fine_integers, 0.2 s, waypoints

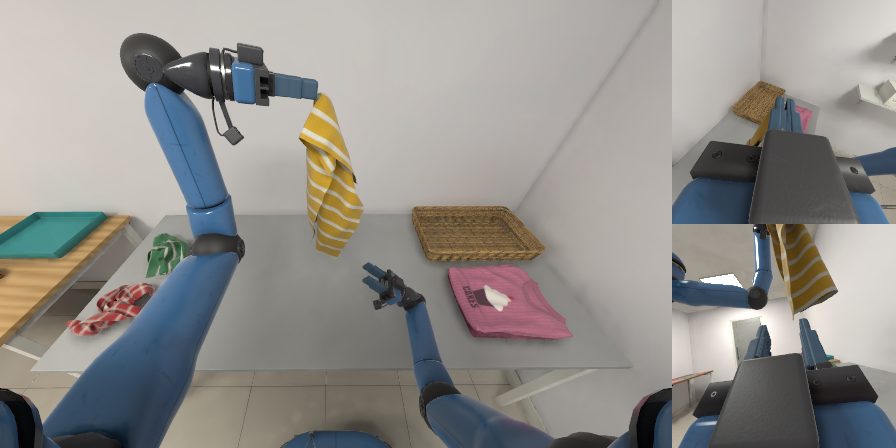R 523 -99 1077, 9 76 65, 100 -10 -2, 40. L 567 46 1562, 30 -94 -18, -95 -31 0, 2. Base. Head 0 42. Camera 114 0 1650, 74 0 -67, 0 -100 0
52262,-9908,107680,-7314,-6356,-15431,4043,56679,4617,156178,15853,-11541,13257,176,0,0,0,-4,7338

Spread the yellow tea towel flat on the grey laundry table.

52168,-8940,107765,-6189,-6046,-15283,4043,55814,4943,156541,15245,-12038,12745,0,-6,-11,1,-4,7358
